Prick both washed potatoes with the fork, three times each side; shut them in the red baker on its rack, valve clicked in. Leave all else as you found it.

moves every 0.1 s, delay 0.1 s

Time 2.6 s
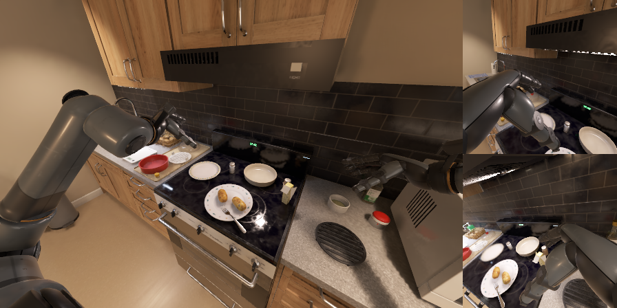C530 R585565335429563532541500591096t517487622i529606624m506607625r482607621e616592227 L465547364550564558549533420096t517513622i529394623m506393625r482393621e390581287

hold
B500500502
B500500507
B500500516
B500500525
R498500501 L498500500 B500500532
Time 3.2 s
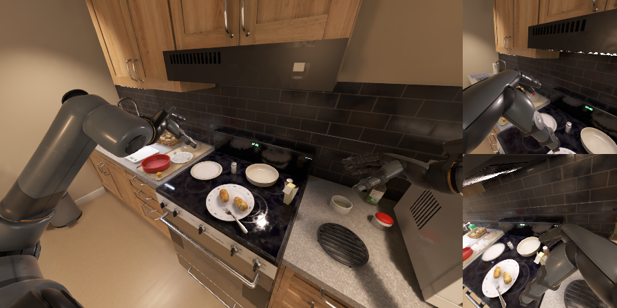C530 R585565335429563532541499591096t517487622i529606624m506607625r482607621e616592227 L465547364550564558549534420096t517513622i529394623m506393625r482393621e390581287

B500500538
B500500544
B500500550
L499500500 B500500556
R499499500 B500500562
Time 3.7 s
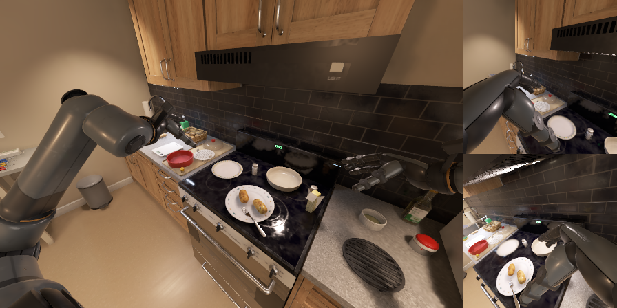C530 R585565335429563532541500591096t517487622i529606624m506607625r482607621e616592230 L465547364550564558549534420096t517513622i529394623m506393625r482393621e389581285

B500500566
B500500572
R499500500 L499499499 B500500575
B500500578
B500500580
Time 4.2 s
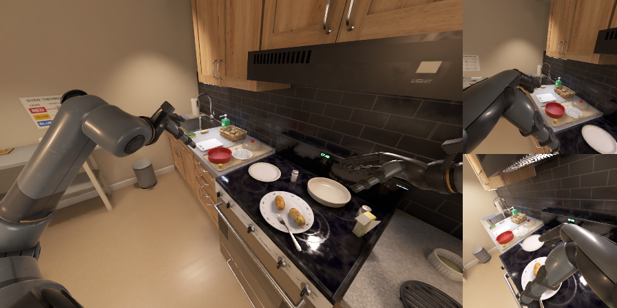C530 R585565335429563532540500591096t517487622i529606624m506607625r482607621e616592231 L465547364550564558549533420096t517513622i529394623m506393625r482393621e388582283

B500500582
B500500583
B500500583
B500500584
B500500583
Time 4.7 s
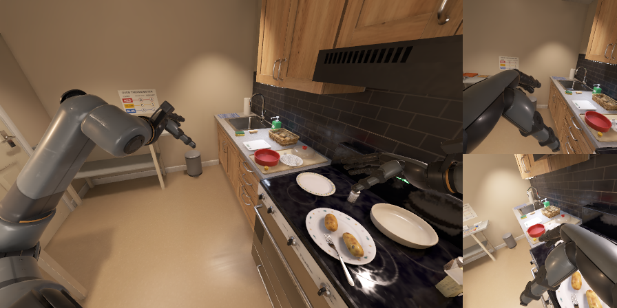C530 R585565335429563532540500591096t517487622i529606624m506607625r482607621e616592227 L465547364550564558549533420096t517513622i529394623m506393625r482393621e390582286

B500500579
B500500576
B500500574
B500500570
B500500565
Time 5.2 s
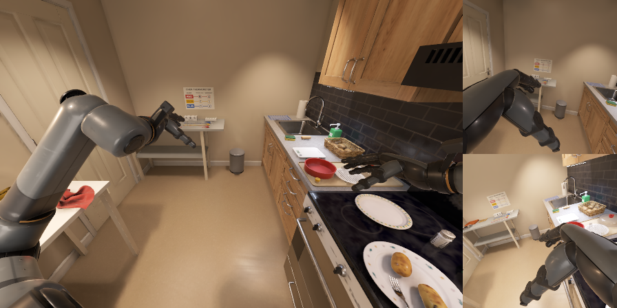C530 R585565335429563532540500591096t517487622i529606623m506607625r482607621e616592227 L465546364550564558549533420096t517513622i529394623m506393625r482393621e390582287

B500500560
B500500555
B500500547
L501500500 B500500541
R501500499 B500500534
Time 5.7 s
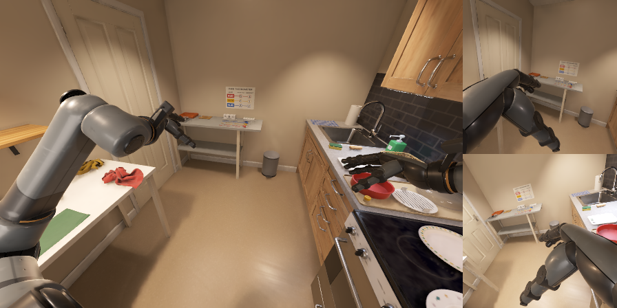C530 R585565335429563532540500591096t517487622i529606624m506607625r482607621e617591227 L465546364550564558549533420096t517513622i529394623m506393625r482393621e390582286

R502500499 B500500528
B500500520
L501500499 B500500513
R501500499 L502500500
B503500501
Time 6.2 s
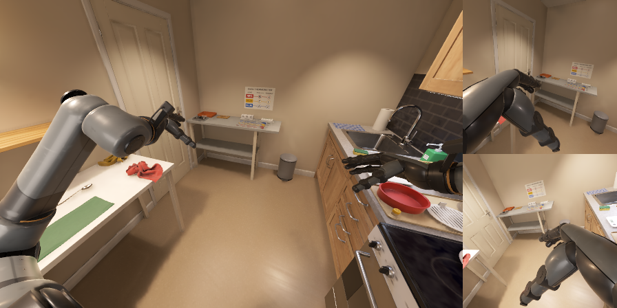C530 R585565335429563532540500591096t517487622i529606624m506607625r482607621e617592227 L465547364550564558549533420096t517513622i529394623m506393625r482393621e390582287

B508500499
R501500501 L501500501 B514500500
B520500500
L501501503 B526500500
B531500500
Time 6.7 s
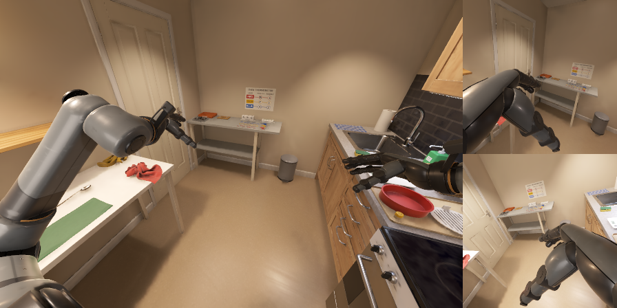C530 R585565335429563532541499591096t517487622i529606624m506607625r482607621e617592228 L465546364550564558549534420096t517513622i529394623m506393625r482393621e390581288

B537500500
B542500500
B547500500
B551500500
B555500500
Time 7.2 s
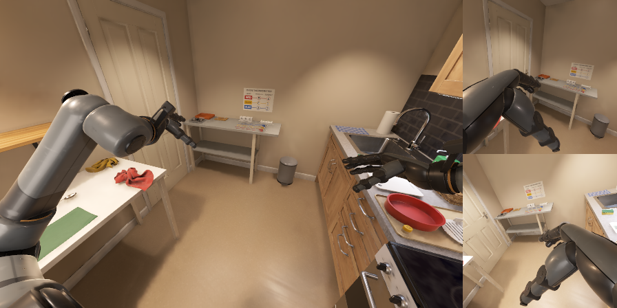C530 R585565335429563532541499591096t517487622i529606624m506607625r482607621e617592228 L465546364550564558549534420096t517513622i529394623m506393625r482393621e390581288

B559500500
B562500501
B566500501
B567500500
B570500500
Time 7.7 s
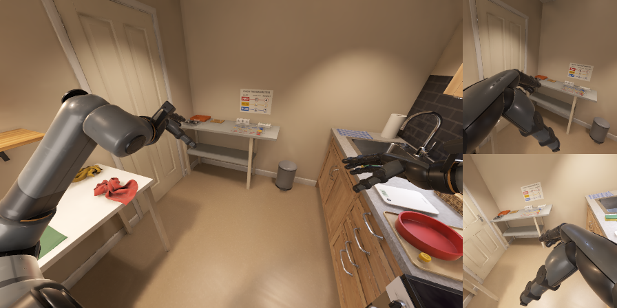C530 R585565335429563532541499591096t517487622i529606624m506607625r482607621e617592227 L465546364550564558549534420096t517513622i529394623m506393625r482393621e390581287

B570500500
B571500501
B572500501
B572500501
B571500500
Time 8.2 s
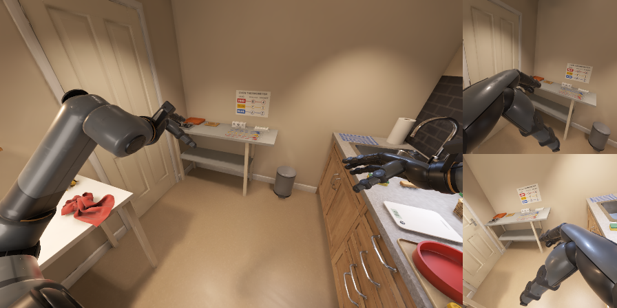C530 R585565335429563532541499591096t517487622i529606624m506607625r482607621e617592227 L465546364550564558549534420096t517513622i529394623m506393625r482393621e390581287

B569500500
B568500500
B565500500
B563500500
B559500500
